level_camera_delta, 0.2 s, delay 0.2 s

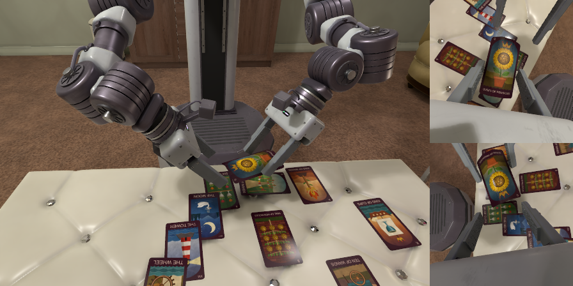R 2 344 367, 60 79 16, 26 0 -97, 79. L 91 346 386, -57 79 -24, -38 0 92, 65. Camera 440, 0 61 79, 100 -1 0

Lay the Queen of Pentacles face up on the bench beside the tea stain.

R540509513500495500496 L492498507500510500499
